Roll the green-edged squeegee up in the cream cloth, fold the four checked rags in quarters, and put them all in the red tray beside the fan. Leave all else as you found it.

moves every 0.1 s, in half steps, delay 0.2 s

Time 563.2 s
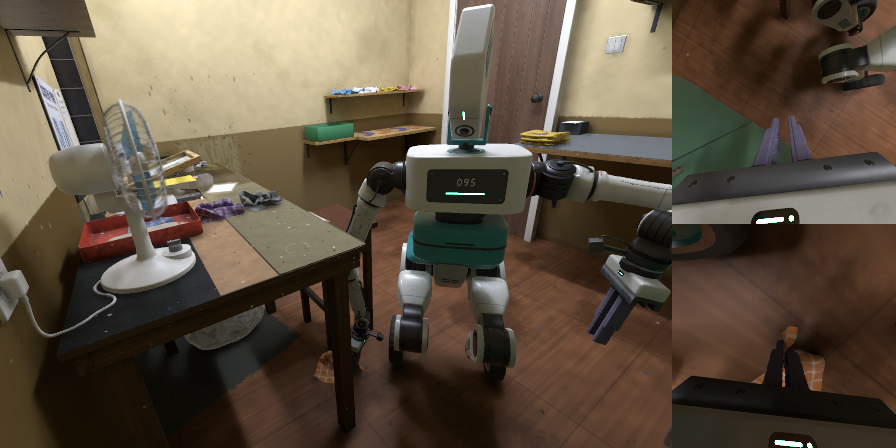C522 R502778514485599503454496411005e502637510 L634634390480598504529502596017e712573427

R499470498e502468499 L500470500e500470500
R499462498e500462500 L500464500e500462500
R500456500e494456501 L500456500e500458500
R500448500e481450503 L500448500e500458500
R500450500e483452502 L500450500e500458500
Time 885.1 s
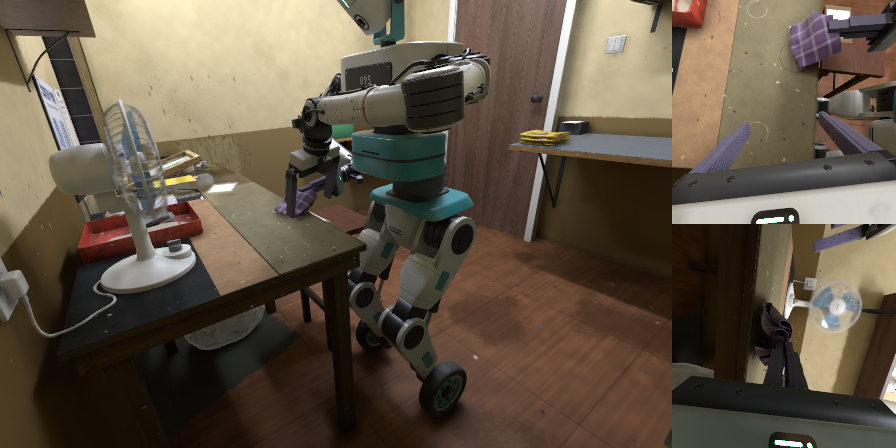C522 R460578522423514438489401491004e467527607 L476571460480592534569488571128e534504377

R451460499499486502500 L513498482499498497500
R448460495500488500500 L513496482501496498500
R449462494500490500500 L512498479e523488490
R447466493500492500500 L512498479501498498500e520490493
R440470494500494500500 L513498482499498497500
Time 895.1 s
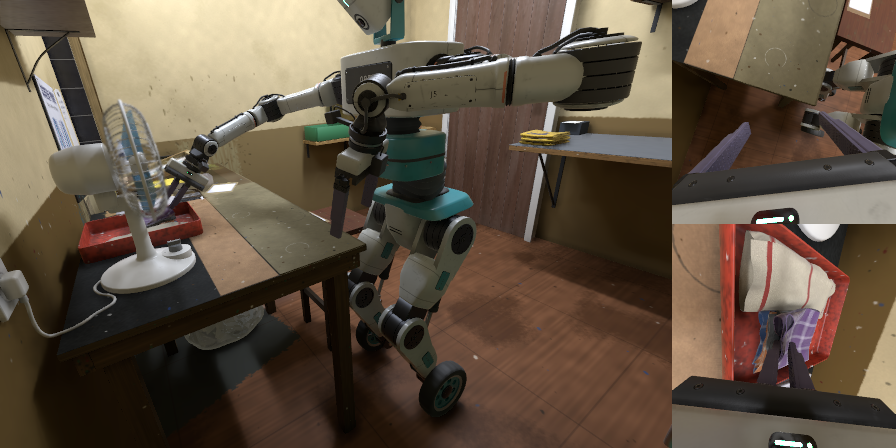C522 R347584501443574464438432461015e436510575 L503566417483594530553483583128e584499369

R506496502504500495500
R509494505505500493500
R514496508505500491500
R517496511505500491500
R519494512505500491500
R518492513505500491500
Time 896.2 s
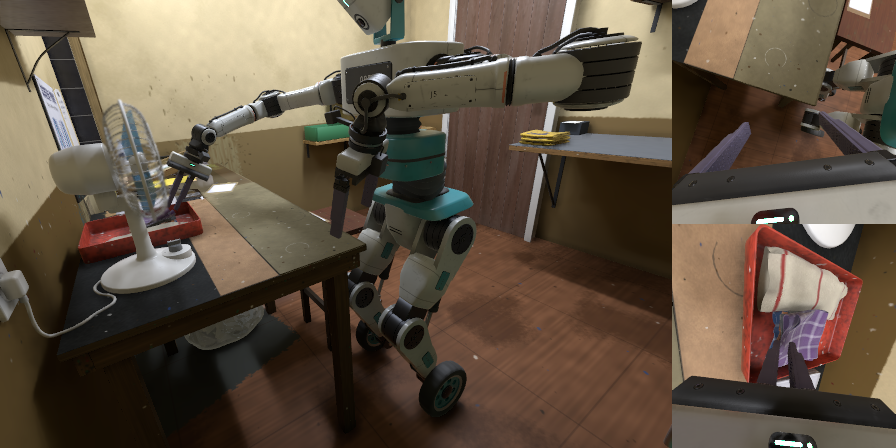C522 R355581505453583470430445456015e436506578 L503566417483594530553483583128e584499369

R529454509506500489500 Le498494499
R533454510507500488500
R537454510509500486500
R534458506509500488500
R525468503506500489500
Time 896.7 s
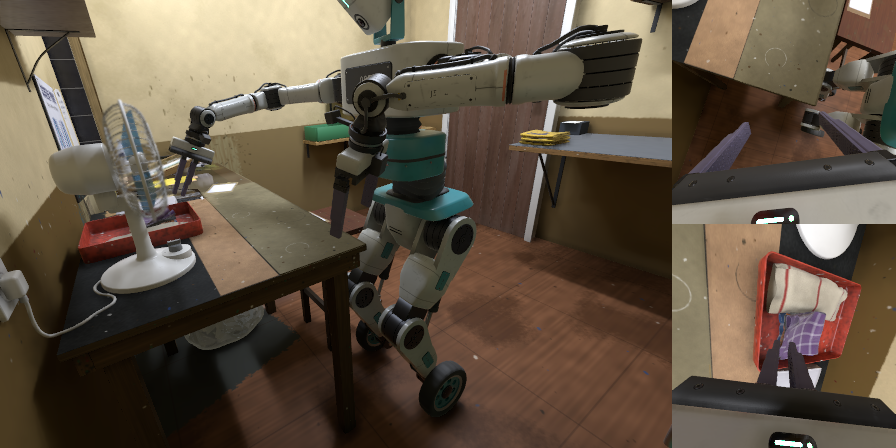C522 R362570508461589475425454453015e437500581 L503566417483594530553483583128e584498369

R514484503
R506494502
hold
hold
hold
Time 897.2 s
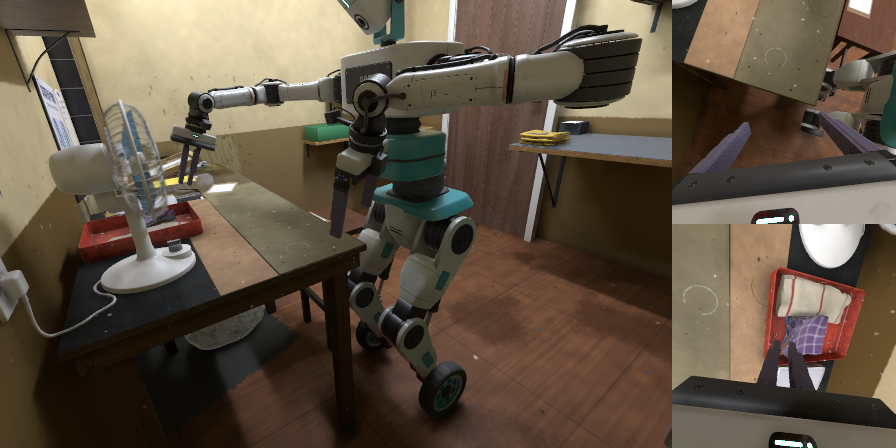C522 R368563509467592479422461451015e437497582 L503566417483594530553483583128e584498369

hold
R501500498
R499500497
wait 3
R493506489500500500497
R483514477499500502500
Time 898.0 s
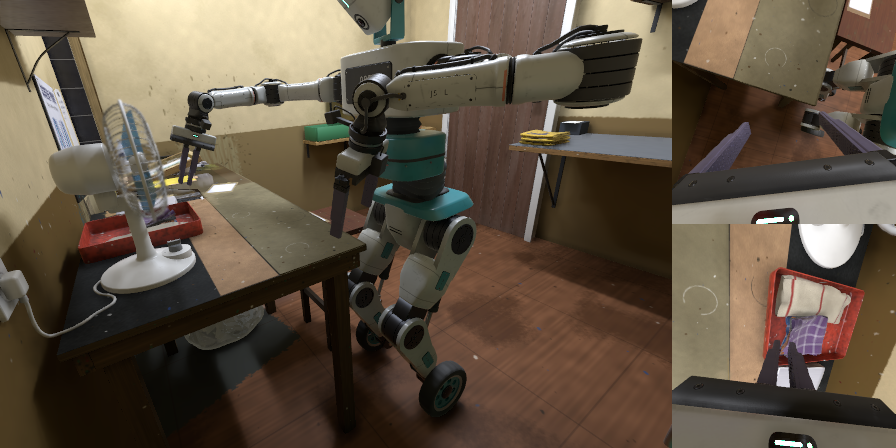C522 R368563509467592479422461451015e437497581 L503566417483594530553483583128e584498369

R474522467499500504500
R470526461496500505497
R467526458496500505500
R465528457498500506497
R465528457498500506500
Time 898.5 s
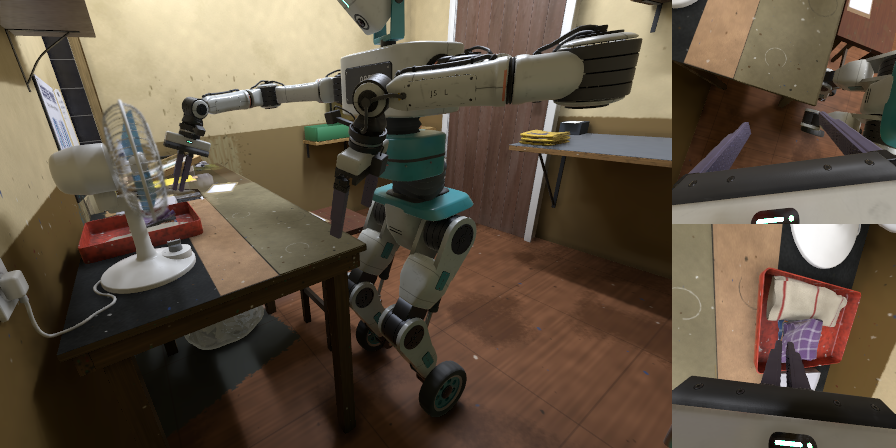C522 R363567502466591478423459452009e434499574 L503566417483594530553483583128e584498369

R468528460498500506497
R477526470
R487526482499500504500
R495522492
R499524497
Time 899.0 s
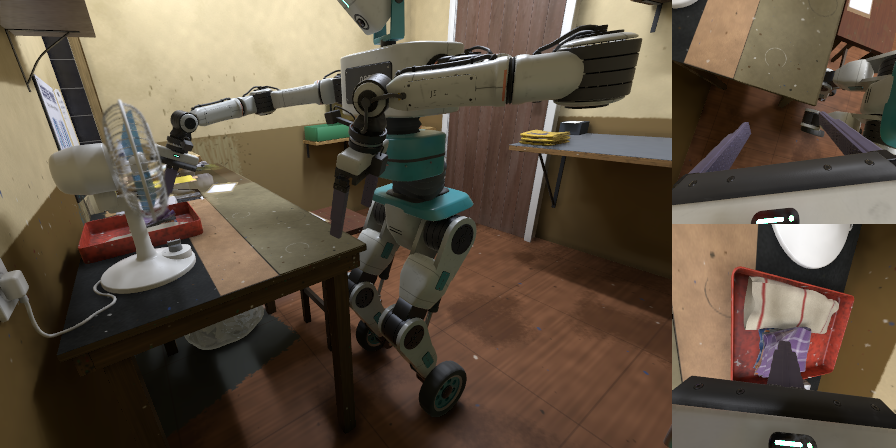C522 R354575491462590477424456452000e431504561 L503566417483594530553483583128e584498369

R500524500e500506496
R499524502e501504498
R499524502e500506496
R500524500
R500524500
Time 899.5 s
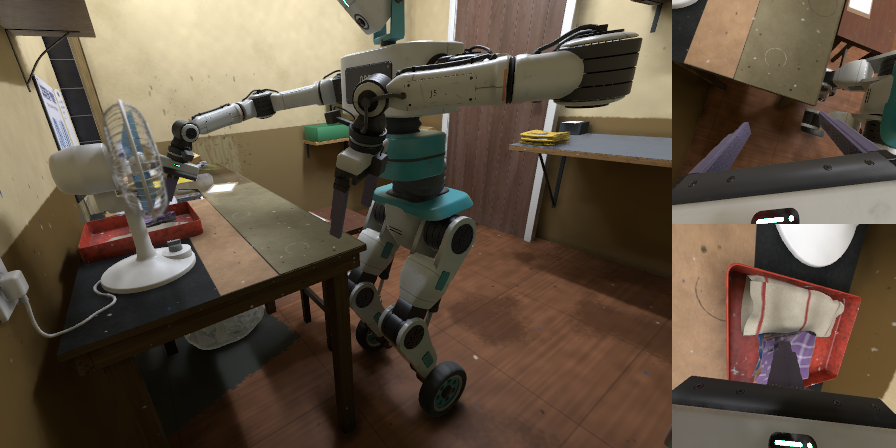C522 R354581490461589476425454453000e431506560 L503566417483594530553483583128e584498369

R502524501
R500518500
R500514500
hold
hold
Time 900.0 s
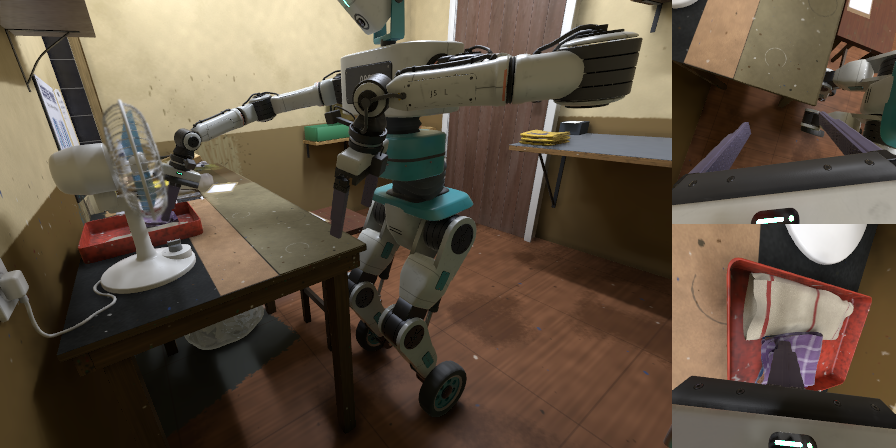C522 R354587490461589476425454453000e431509558 L503566417483594530553483583128e584498369

hold
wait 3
R500504500
R500506500
R500508500
R500508500
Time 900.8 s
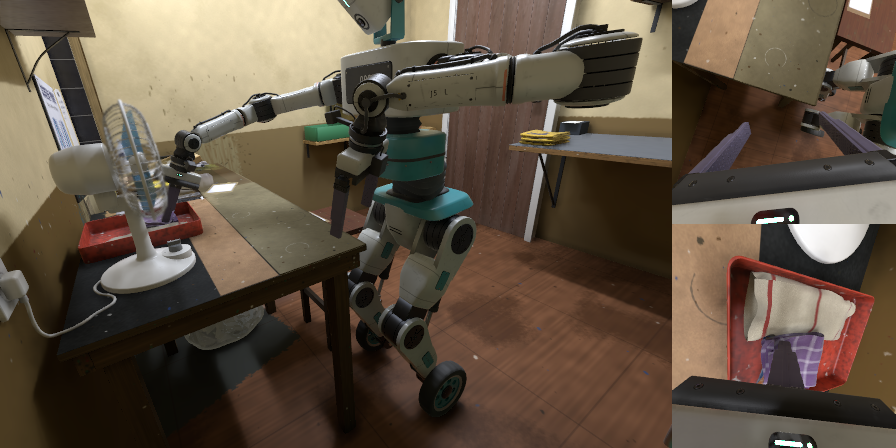C522 R354588491461589476425454453000e431509558 L503566417483594530553483583128e584498369

R500508500
R500510500
R501510498
R501510498
hold
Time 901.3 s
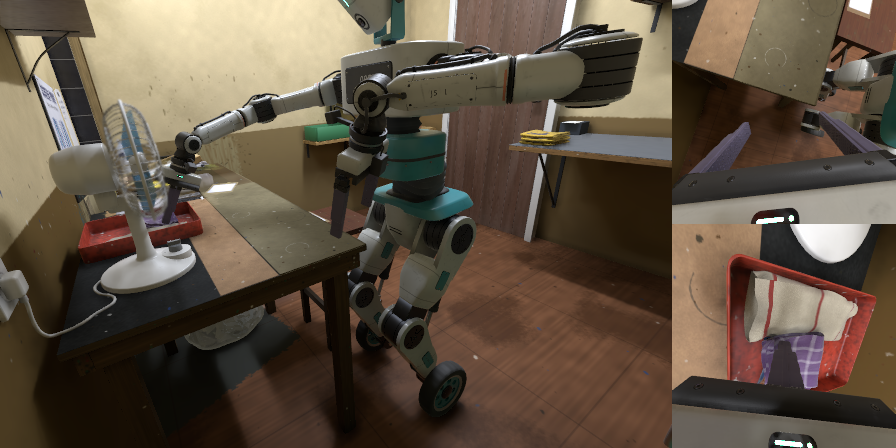C522 R354589491461589476425454453000e431510558 L503566417483594530553483583128e584498369

hold
hold
hold
hold
R502500501
R502494501
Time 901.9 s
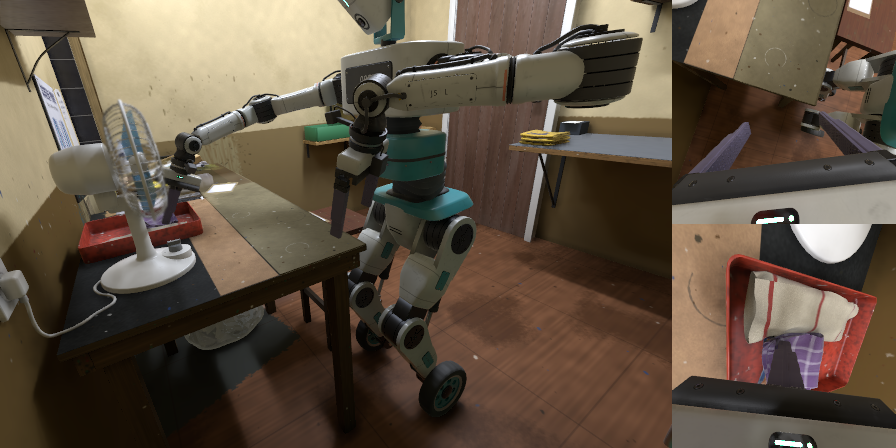C522 R354590490461589476425454453000e431510558 L503566417483594530553483583128e584498369

R502486501
R500478500498500499500
R500474500
R498474499
R496472499
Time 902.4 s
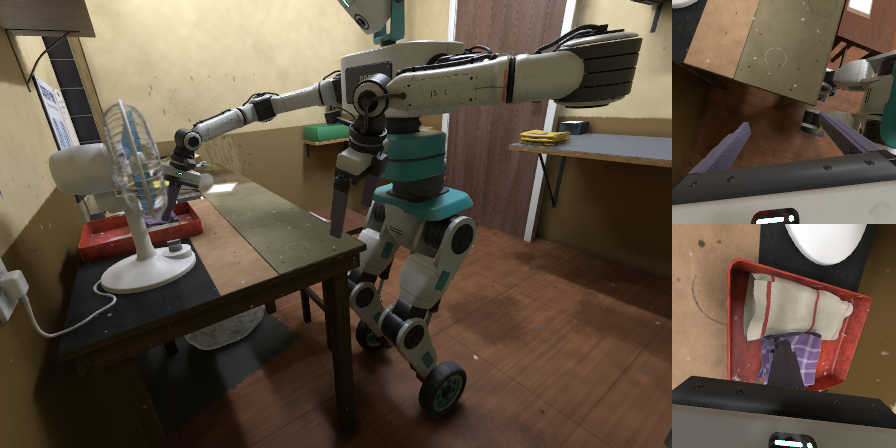C522 R354586490461589475425454453000e431509559 L503566417483594530553483583128e584498369

R495470496
R490462492497500501500
R485456490496500505500
R484462492
R488474493499500504500
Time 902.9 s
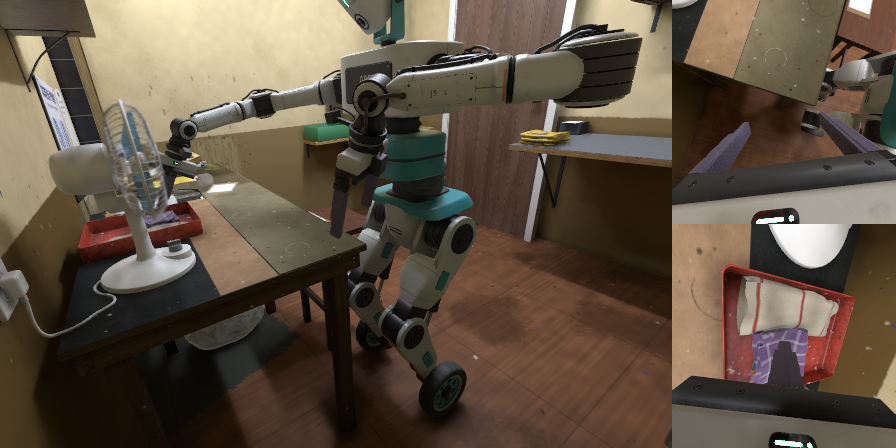C522 R352577489460588474425453453000e431506559 L503566417483594530553483583128e584498369

R495488496
hold
hold
hold
R486502491497500501500
R473504481496500505500
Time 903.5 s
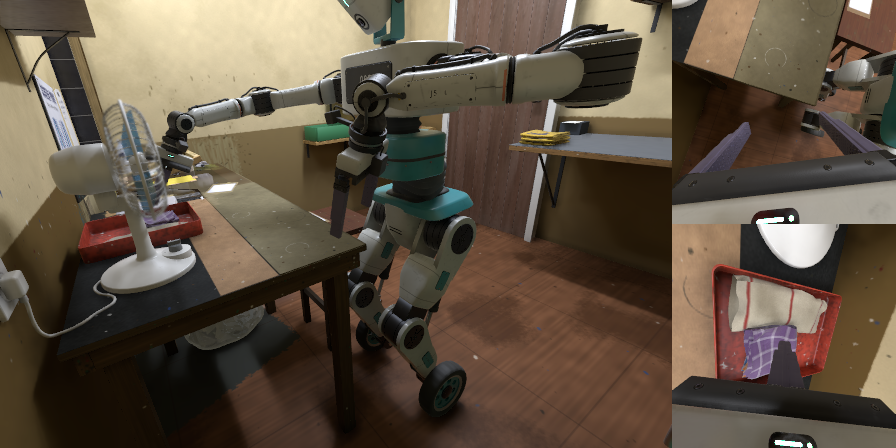C522 R350572488458587473426451454000e431504559 L503566417483594530553483583128e584498369

R461508473495500509500
R454508470494500511500
R460512474495500509500
R473516481497500507500
R485520490
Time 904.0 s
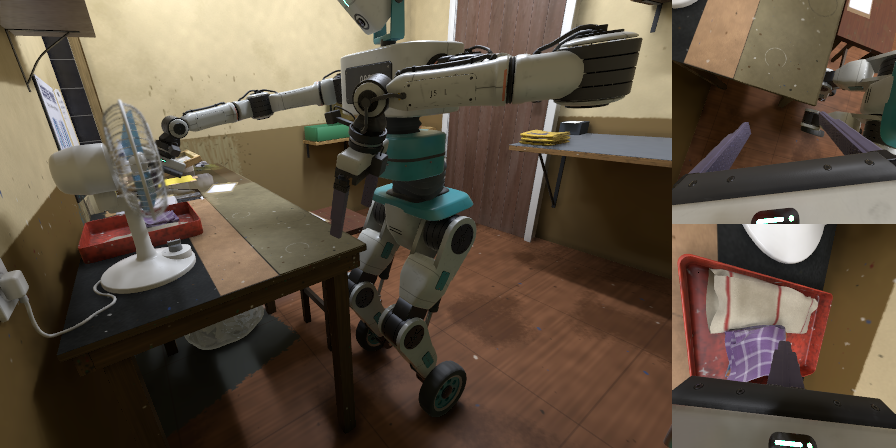C522 R342574483454584470429445456000e430507551 L503566417483594530553483583128e584498369

R494522498
R500524500
R500524500
R500524500
R500524500
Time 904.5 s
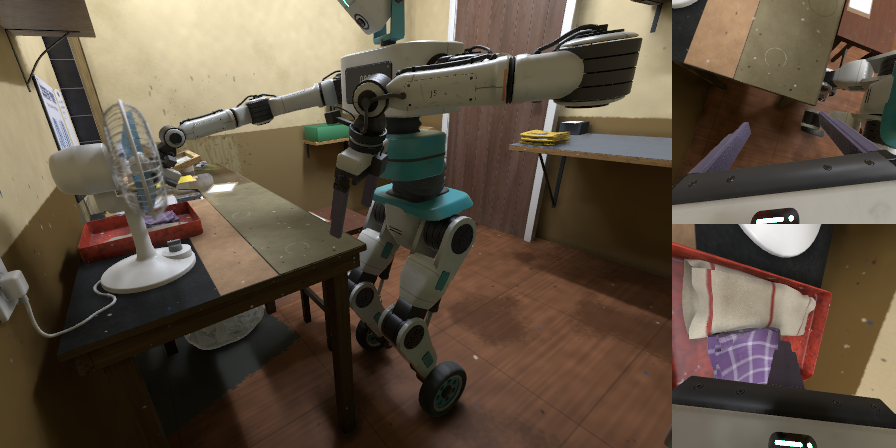C522 R338579480451582469431442456000e431511545 L503566417483594530553483583128e584498369

R500524500
R502524501
R502520501
R500514500
hold
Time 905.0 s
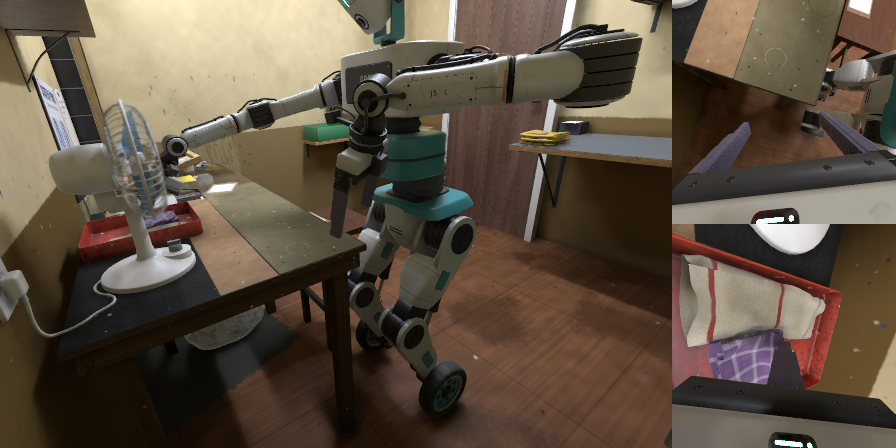C522 R339586480451582469431442456000e432514543 L503566417483594530553483583128e584498369

hold
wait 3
R500502500
R500504500
R500506500
R500508500
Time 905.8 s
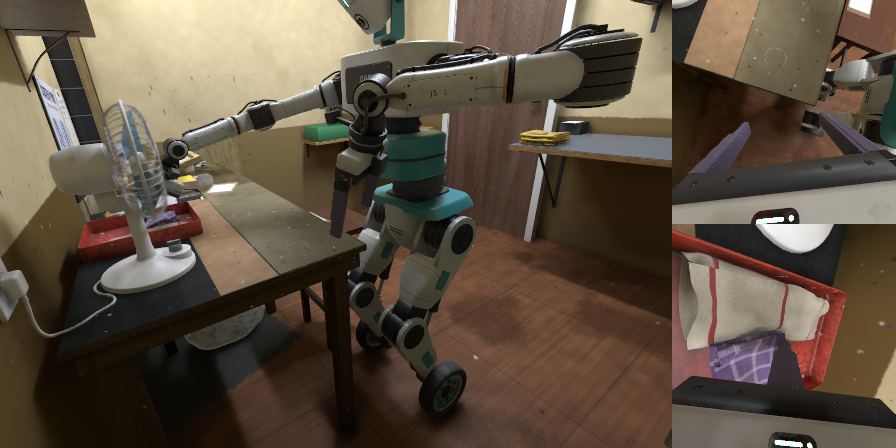C522 R339588480451582469431442456000e432515543 L503566417483594530553483583128e584498369

R501508498
R501508498
R500508500
R500508500
R500508500
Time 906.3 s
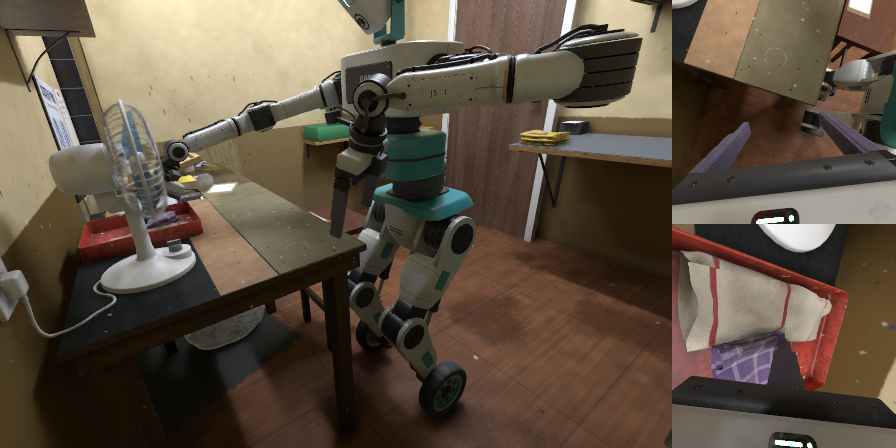C522 R339589480451582469431442456000e432516542 L503566417483594530553483583128e584498369

hold
hold
hold
R502502501
R500494500
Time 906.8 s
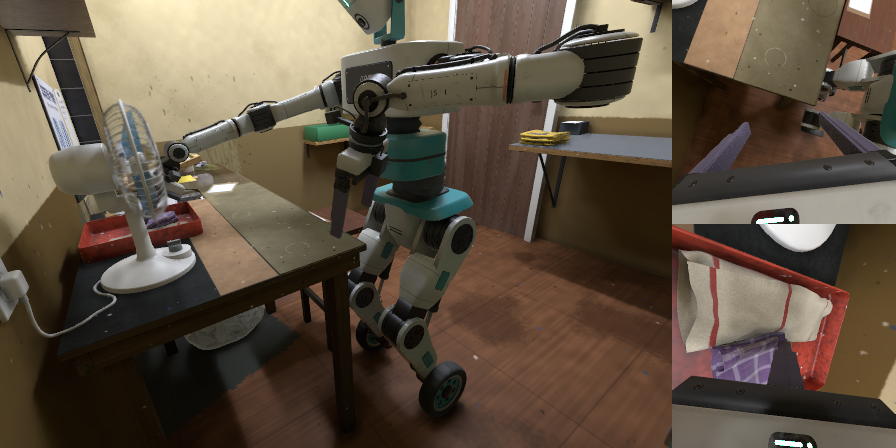C522 R338590480451581469431442457000e432516541 L503566417483594530553483583128e584498369

R500486500
R500480500
R500476500
R498474499
R498474499
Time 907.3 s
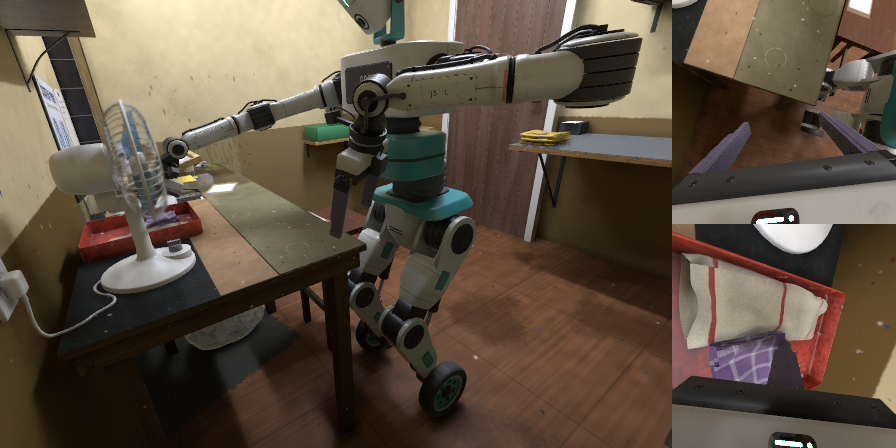C522 R339586480451582469431442456000e432515543 L503566417483594530553483583128e584498369

R501474503
R506468507
R511458511501500498500
R515454512
R515456512501500498500
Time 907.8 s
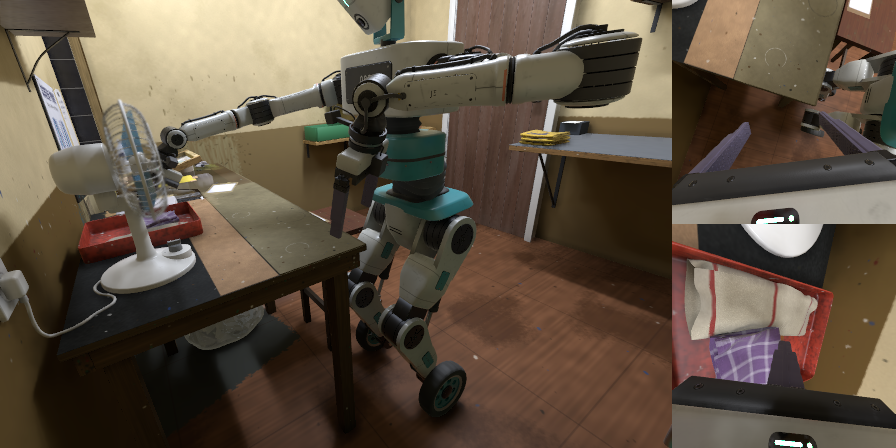C522 R339578481451582469431442456000e431511547 L503566417483594530553483583128e584498369

R511466511
R507478505501500498500
R504488501
R502496501
hold
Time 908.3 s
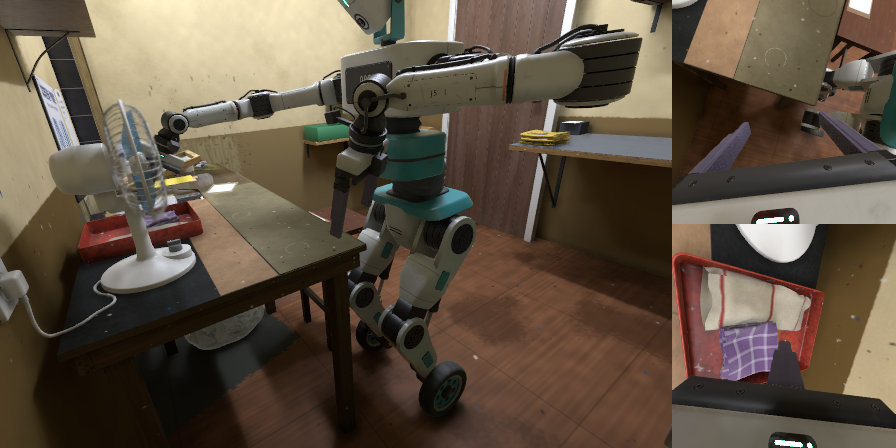C522 R342569483452583470430444456000e430506554 L503566417483594530553483583128e584498369

hold
R513494511501500498540
R527484525503500497540
R540474541504500495540e506476558
R550470549505500493540e509470566
R553466552504500491540
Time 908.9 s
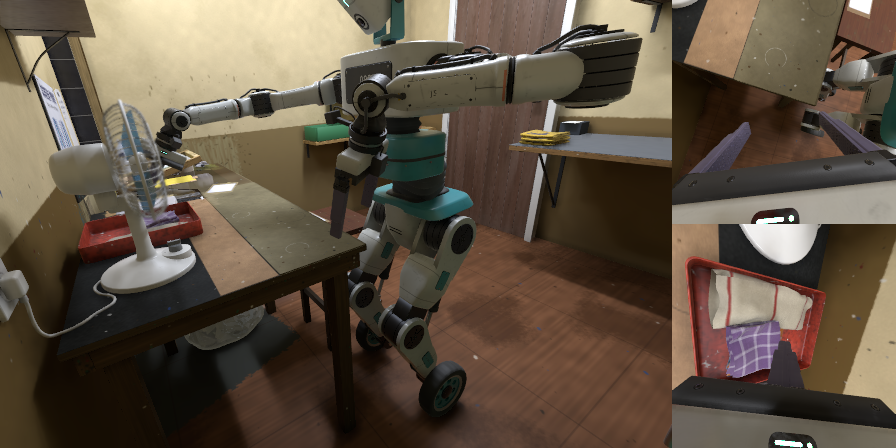C522 R345567486453583471429445456000e431505558 L503566417483594530553483583128e584498369

R555466553504500491540
R557470553505498491540
R559476554505498491540
R559480552505500493540
R561484553503500493500
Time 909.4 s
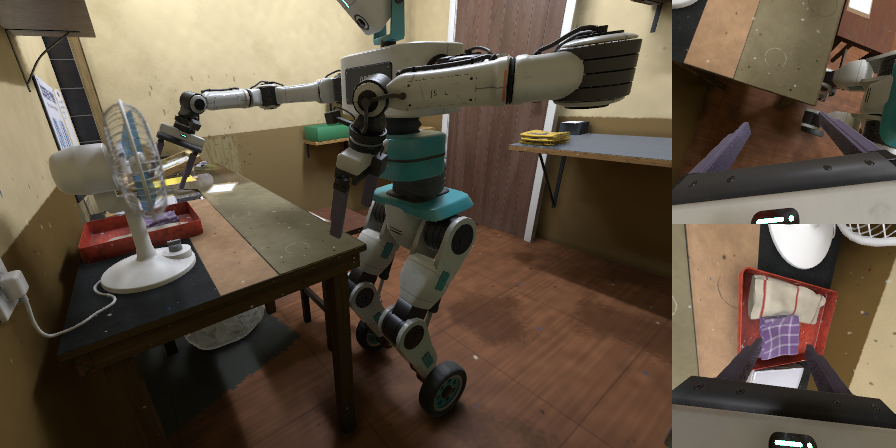C522 R360558500459587474426451453088e435499576 L503566417483594530553483583128e584499369

R561486553503500493500
R561486553505500493500
R562484551505500493500
R560484550503500493500
R546488541502500494500
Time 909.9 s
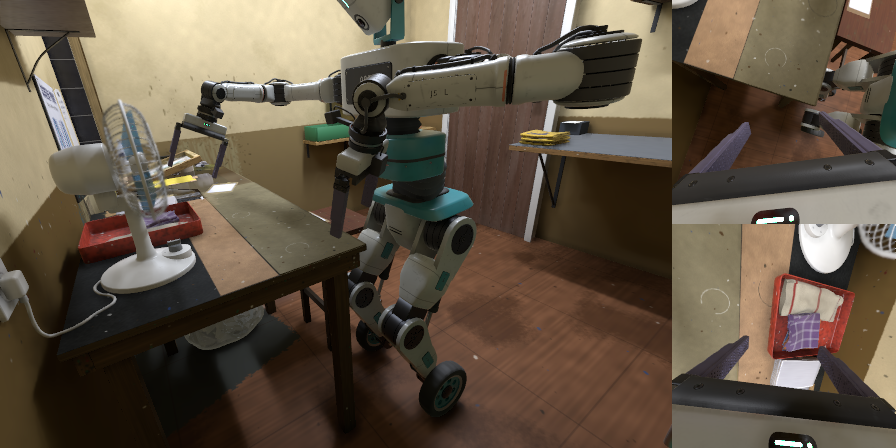C522 R377554515464590477424457452128e443497592 L503566417483594530553483583128e584499369

R532494527502500494500
R517498513
hold
hold
hold
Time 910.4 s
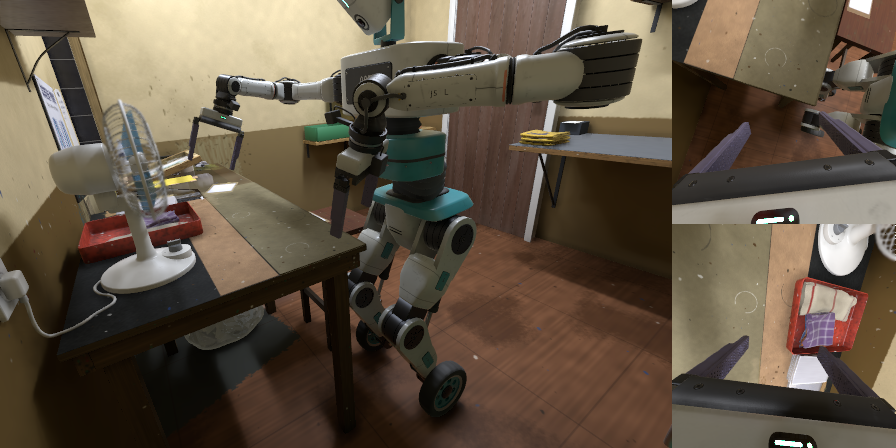C522 R388551524467592479422461451128e450497601 L503566417483594530553483583128e584499369

hold
hold
hold
hold
hold
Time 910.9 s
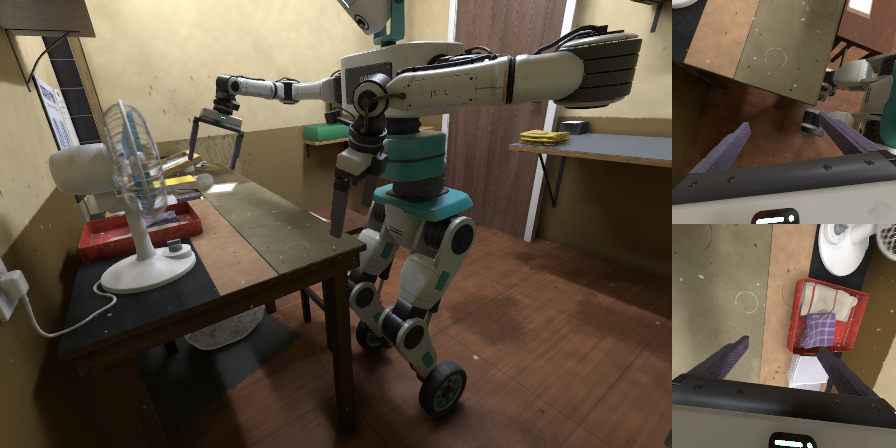C522 R388551524468592479422462451128e450497601 L503566417483594530553483583128e584499369

hold
hold
hold
hold
hold
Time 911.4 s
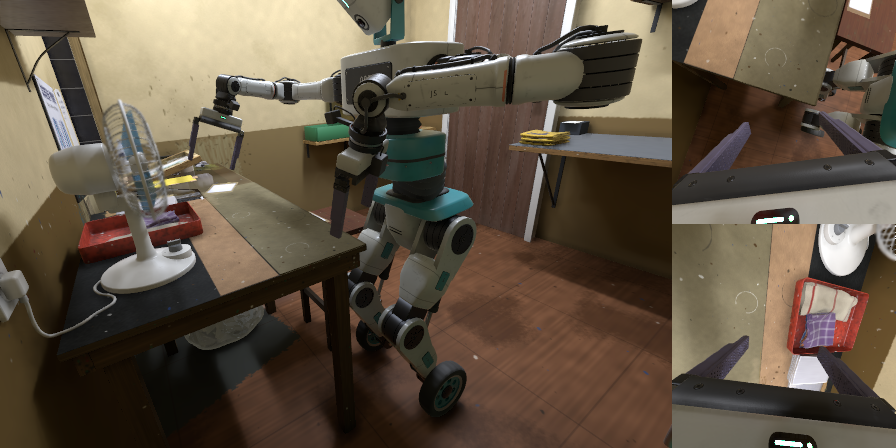C522 R388551524468592479422462451128e450497601 L503566417483594530553483583128e584499369

done
